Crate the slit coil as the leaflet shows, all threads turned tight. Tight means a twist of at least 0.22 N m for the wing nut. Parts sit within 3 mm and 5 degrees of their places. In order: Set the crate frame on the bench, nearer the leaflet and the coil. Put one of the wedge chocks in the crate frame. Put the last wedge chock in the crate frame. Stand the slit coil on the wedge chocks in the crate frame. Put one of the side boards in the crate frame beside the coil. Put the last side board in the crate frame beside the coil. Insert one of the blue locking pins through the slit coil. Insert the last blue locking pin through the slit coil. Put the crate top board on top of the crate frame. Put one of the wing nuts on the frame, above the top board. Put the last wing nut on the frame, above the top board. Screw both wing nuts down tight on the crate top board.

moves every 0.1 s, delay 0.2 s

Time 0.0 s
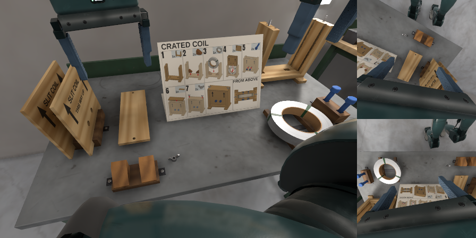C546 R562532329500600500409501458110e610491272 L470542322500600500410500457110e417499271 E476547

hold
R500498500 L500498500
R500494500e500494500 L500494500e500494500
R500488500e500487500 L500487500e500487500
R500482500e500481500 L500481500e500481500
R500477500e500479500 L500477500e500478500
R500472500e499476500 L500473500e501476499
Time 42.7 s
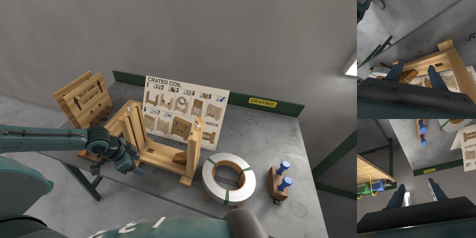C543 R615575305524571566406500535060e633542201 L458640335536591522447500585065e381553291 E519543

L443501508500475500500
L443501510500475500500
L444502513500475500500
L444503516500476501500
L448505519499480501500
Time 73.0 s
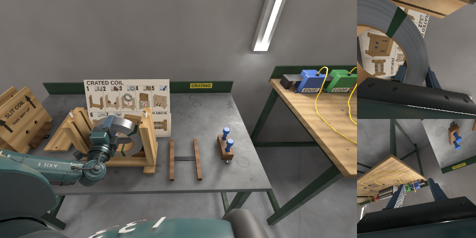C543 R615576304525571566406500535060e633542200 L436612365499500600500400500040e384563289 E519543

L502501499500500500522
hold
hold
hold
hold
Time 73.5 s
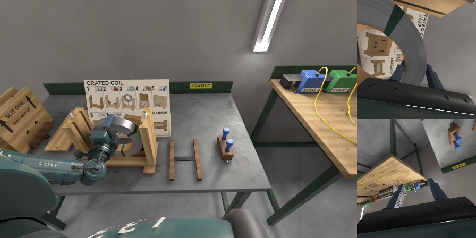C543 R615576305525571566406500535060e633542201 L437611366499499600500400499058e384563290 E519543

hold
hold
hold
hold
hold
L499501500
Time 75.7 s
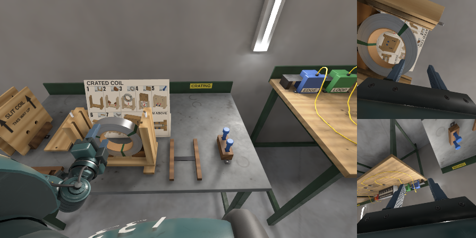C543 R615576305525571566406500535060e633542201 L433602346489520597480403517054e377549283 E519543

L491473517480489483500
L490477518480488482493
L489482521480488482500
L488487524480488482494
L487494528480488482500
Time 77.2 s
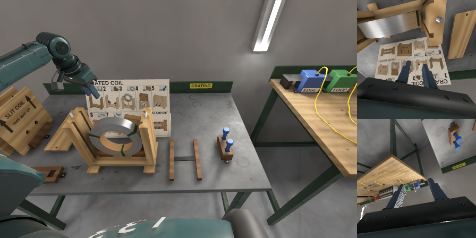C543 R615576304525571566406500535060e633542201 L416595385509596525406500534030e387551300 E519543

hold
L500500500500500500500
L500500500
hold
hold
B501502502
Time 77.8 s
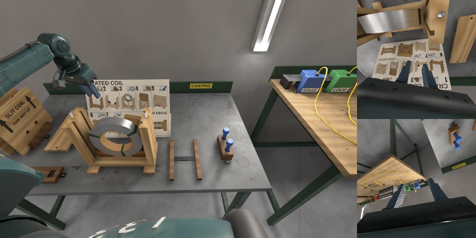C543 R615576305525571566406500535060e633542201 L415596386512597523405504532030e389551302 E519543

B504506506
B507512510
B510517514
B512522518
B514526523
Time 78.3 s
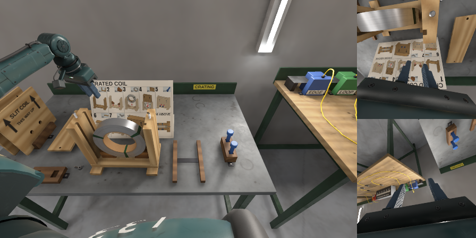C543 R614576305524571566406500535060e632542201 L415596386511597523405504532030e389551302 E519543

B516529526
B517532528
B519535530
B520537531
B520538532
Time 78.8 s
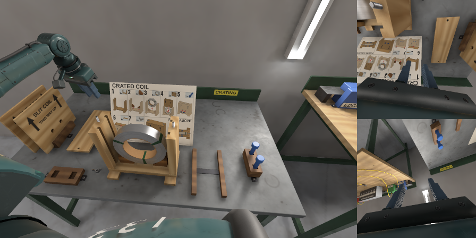C543 R614576305524571566406500535060e632542201 L415596386511597523405504532030e389551302 E519543

B520538533
B520537533
B520536532
B519535530
B517532527
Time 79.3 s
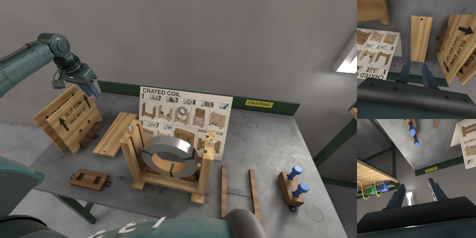C543 R615576305525571566406500535060e633542201 L415596386512597523405504532030e389551302 E519543

B515529524
B514525522
B512521519
B509516514
B506511510
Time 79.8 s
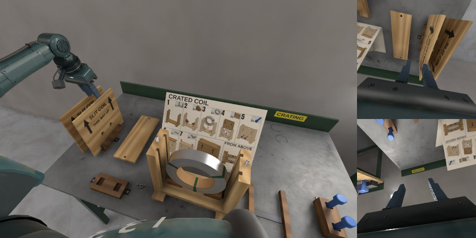C543 R615576304525571566406500535060e633542200 L415596386512597523405504532030e389551301 E519543

B503506505
hold
hold
hold
hold
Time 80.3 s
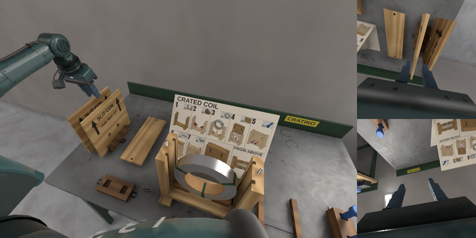C543 R615576305525571566406500535060e633542201 L415596386512597523405504532030e389551302 E519543

hold
hold
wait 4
L501510503
L502519507500499500497
L503526509
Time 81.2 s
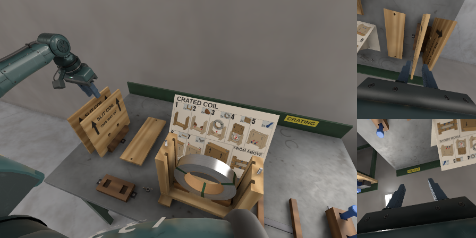C543 R615576305525571566406500535060e633542201 L415597387512597523405504532030e389552302 E519543

L503526510500498500500
L502522507
L502516505
L501513503
L502512503
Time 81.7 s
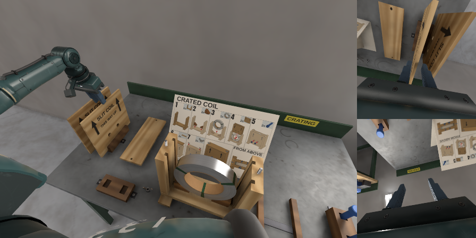C543 R615576304525571566406500535060e633542201 L416609391511597522405504530027e393557305 E519543

L501508502
hold
hold
hold
hold
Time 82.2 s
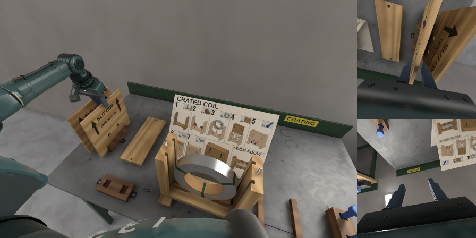C543 R615576305525571566406500535060e633542201 L417613392511597523405504530027e394558306 E519543

L500500500500500500473
hold
hold
hold
hold
hold
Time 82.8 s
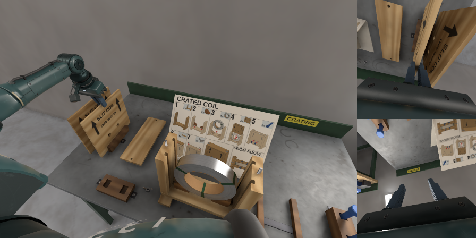C543 R615576305525571566406500535060e633542201 L417613392511597523405504530009e394558306 E519543

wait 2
L499490500
L499481500
L499475501
L500473500501500500500
L500469500
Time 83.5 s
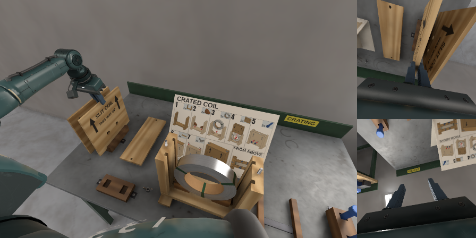C543 R615576304525571566406500535060e633542201 L416607392511597522405504530009e394556306 E519543

L502465499501502500500
L510460494500507500500
L518456489500512500500
L523453486501514500500
L525453485501515499500e501486504
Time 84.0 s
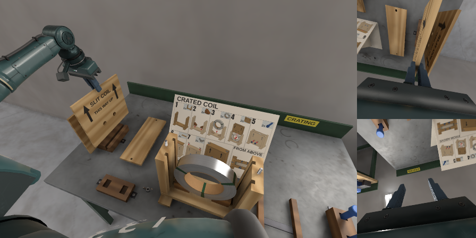C543 R615576304525571566406500535060e633542201 L420588389513597522408503539009e394551307 E519543

L525453485501516499500e503486505
L525454485501516500500e506488507
L526454484501516500500e510488511
L528455483500516500500e512486512
L529456483500516500500e510480510
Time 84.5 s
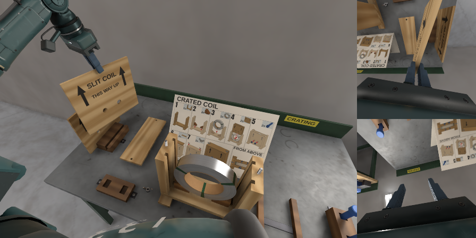C543 R615576304525571566406500535060e633542201 L434563381519597518423503564009e396544310 E519543

Re500499500 L530458482501516500500e508475507
L533462480501517499500e508474505
L536467477500517499500e508473503
L539473475500517500500e509473503
L542478474501517500500e510475503
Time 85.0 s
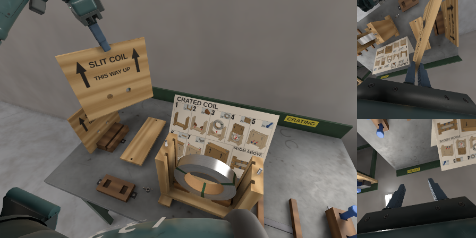C543 R615575304525571566406500535060e633542201 L451542371524596512447503584009e401531314 E519543

L545485472501517500500e512482505
L545491472501517500500e513485505
L546495471500517500500e516487507
L546498471500516500500e519491509
L546501471500516500500e522495511
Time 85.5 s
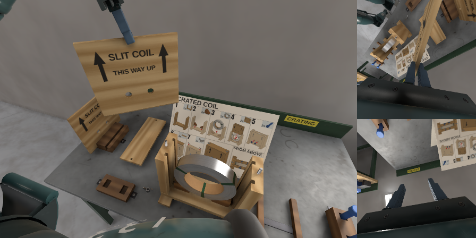C543 R615576305525571566406500535060e633542201 L475535356526596505476501597009e408522317 E519543

L546503472500516500500e524496511
L546505472500516500500
L545507471501515500500
L544509471501515500500
L544510472500516500500
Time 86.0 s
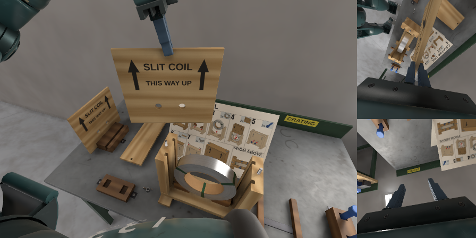C543 R615576304525571566406500535060e633542201 L500537341526597498505500600009e422520323 E519543

L543510473500515500500e533499508
L540510475500514499500e532499506
L532508480500511500500e527500504
L522506486500508500500e520499502
L511503493
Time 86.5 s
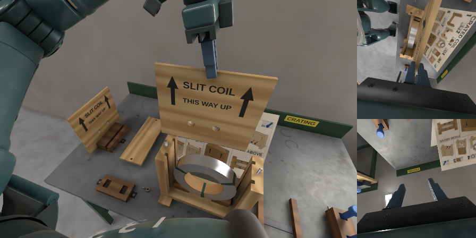C543 R615576305525571566406500535060e633542201 L522543327525597492531500595009e439520327 E519543

hold
hold
hold
hold
hold
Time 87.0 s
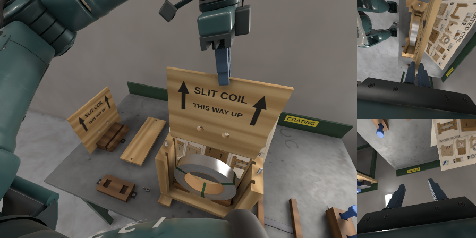C543 R615576305525571566406500535060e633542201 L525544325525597491534500594009e441519327 E519543

hold
L503503498501500500500
L506507496501499500500
L505509496
L502509498500500501500
L500510500
L500509500
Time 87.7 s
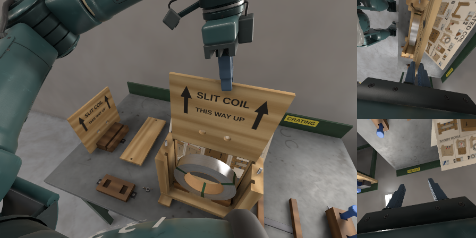C543 R615576305525571566406500535060e633542201 L526547324524597492533499594009e442521328 E519543

L499505500
hold
L500500500
hold
hold
hold
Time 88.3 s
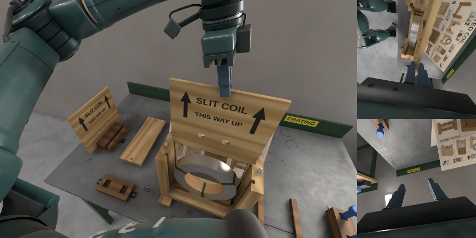C543 R615576305525571566406500535060e633542201 L527550324524597492533499594009e442522328 E519543

L499511500
L500524500
L500537500
L500544499e494521503
L500547499e493521502
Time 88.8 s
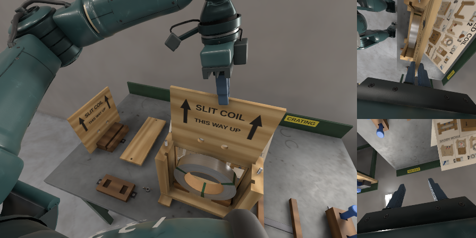C543 R615576305525571566406500535060e633542201 L527562324524597493533499594009e441527329 E519543

L499547500e494521501
Re500500500 L499547500e496523501
L500547500e497522502
L500546499
L500543499
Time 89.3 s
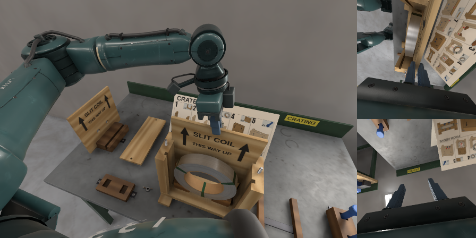C543 R615575305525571566406500535060e633542201 L527586324524597493533499594009e438539330 E519543

L500533499
L500524499499500500500
L499517500
L499513499
L500507499
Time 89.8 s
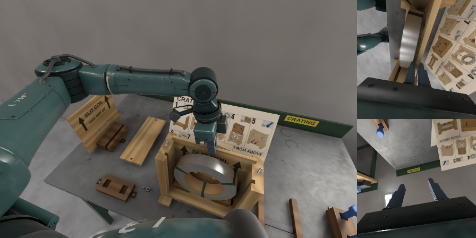C543 R615575304525571566406500535060e633542201 L527603324524597492533499594009e438548329 E519543

hold
hold
hold
L499499499500500500515
hold
hold
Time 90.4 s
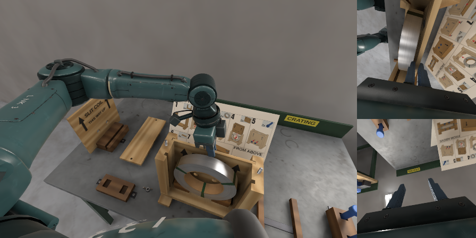C543 R615575304525571566406500535060e633542201 L527605324524597492533499594013e438549329 E519543

L500500501
hold
hold
hold
L501489500
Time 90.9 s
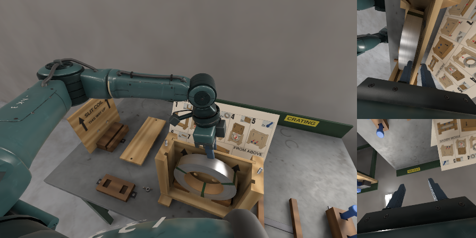C543 R615575305525571566406500535060e633542201 L527605324524597492533499594024e438549329 E519543

L500478501
L493471505500496500500
L482472510500491500500
L469482517500485500500e466489494
L457495524500479500500e455494489
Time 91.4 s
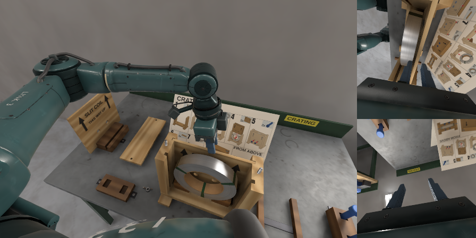C543 R615575305524571566406500535060e632542201 L524595326525597493529499596024e434544329 E519543

L452502526500476500500e451498485
L451503526500476500503e453500482
L452501527500476500500e459498481
L452501527500476500500e461497479
L451502527499476500500
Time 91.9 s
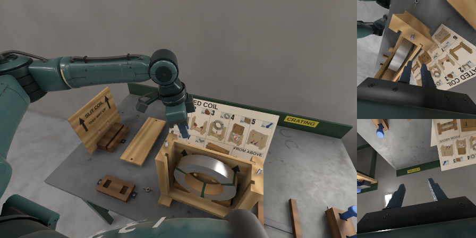C543 R615576304524571566406500535060e633542201 L501594338526597503490499599027e411543321 E519543

L451501527499476500500
L451502527500476500500
L451502527500477500500
L450502527500477500500
L450501527500476500503
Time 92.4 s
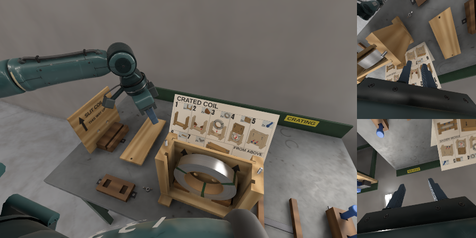C543 R615575305525571566406500535060e633542201 L474594353523596514448500585027e394542309 E519543

L451501527500476500500
L451502527500476500500e488495487
L450502526500476500500
L450501526500477500500
L451502526500482501500
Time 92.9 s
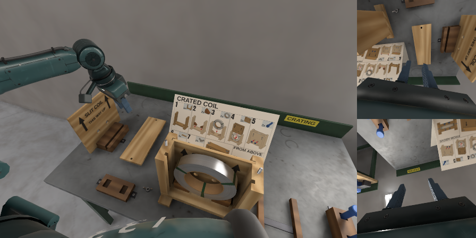C543 R615575305525571566406500535060e633542201 L447595367516596522416501555030e386541300 E519543

L452501526501488501500
L452502525500494500500
L452502525500498500500
L454501525
L456501524
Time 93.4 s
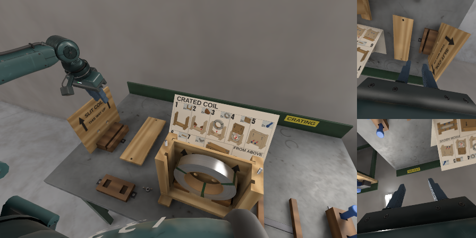C543 R615576305524571566406500535060e633542201 L421596381510596524405502533030e385541298 E519543

L465501519
L475501513
L487500507
hold
hold
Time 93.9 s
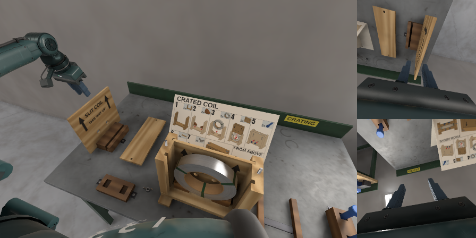C543 R615575305525571566406500535060e633542201 L402596390510596524406501533030e388542302 E519543

hold
hold
hold
hold
L499509504500500499500
L499519508500499499497
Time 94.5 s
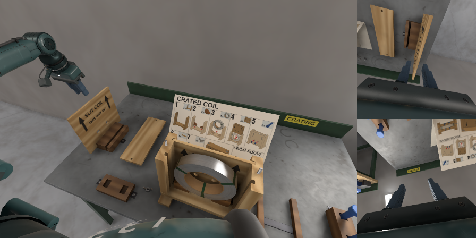C543 R615575305525571566406500535060e633542201 L402596390510596525405501533030e388542302 E519543

L499526511500499499500e510505512
L499526511500498499500e511504513
L499520508500499499500e509506509
L500516505
L501513504
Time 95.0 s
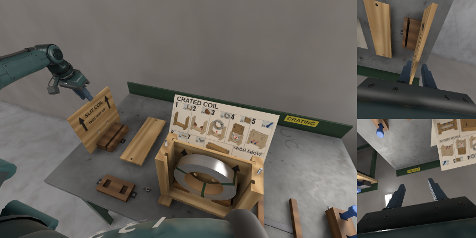C543 R615576304525571566406500535060e633542201 L401608395511596524405503531027e393545307 E519543

L501512503
L501507501
L500503500
L500500500
hold
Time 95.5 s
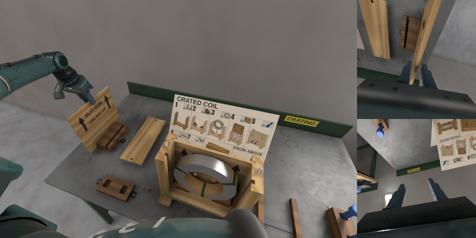C543 R615575305525571566406500535060e633542201 L401613396511596525405503531027e394547308 E519543

hold
hold
L500499500
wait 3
L500500500500500500473
hold
hold
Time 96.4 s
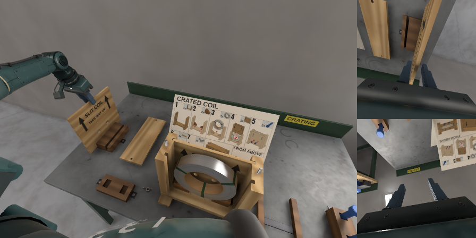C543 R615576305525571566406500535060e633542201 L401612396511596525405503531027e394547308 E519543

hold
hold
hold
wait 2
L500490500
L500480500
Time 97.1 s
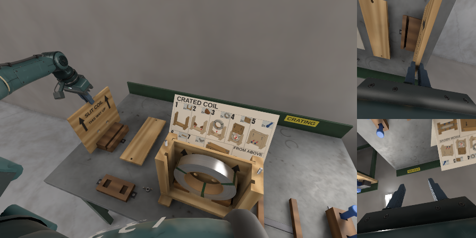C543 R615576305525571566406500535060e633542201 L401612396511596525405503531009e394547308 E519543

L499473501
L500472500
L502468498500501500500
L507463495500503500500
L519461486501507500500
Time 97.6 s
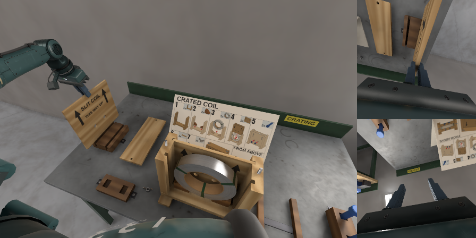C543 R615575304525571566406500535060e633542200 L402597396511596524405503532009e393543307 E519543

L530462478501512500500
L535463474500514500500e489490487
L537463473500515499500e492489489
L538464473500515499500
L537465472500515500500
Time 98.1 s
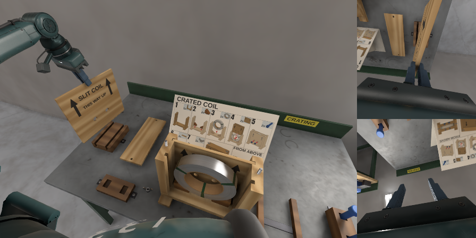C543 R615576305525571566406500535060e633542201 L416580385516596522413502550009e388538301 E519543

L538463473501515500500
L537463473501515500500
L538464473500515500500
L538465473500516499500
L539466472500516499500e509488509
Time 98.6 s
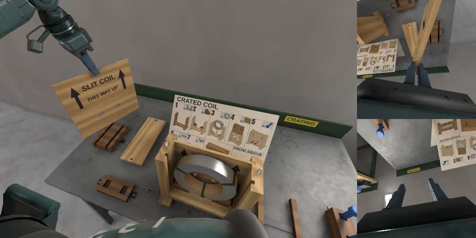C543 R615576305525571566406500535060e633542201 L436561371520596518430501572009e388535301 E519543

L539467471500515500500e510487509
L540469471501515500500e513488512
L541471470501515500500e515488513
L542475469500515500500e517487514
L543478468500515500500e519486514
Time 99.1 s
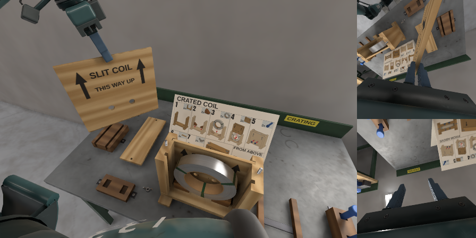C543 R615575305525571566406500535060e633542201 L457544356524596512453501588009e394528307 E519543

L544481468500515500500e522486515
L544483468500516500500e524486515
L545486467500516500500e526486515
L546489466501515500500e529486515
L546492466501515500500e531487514
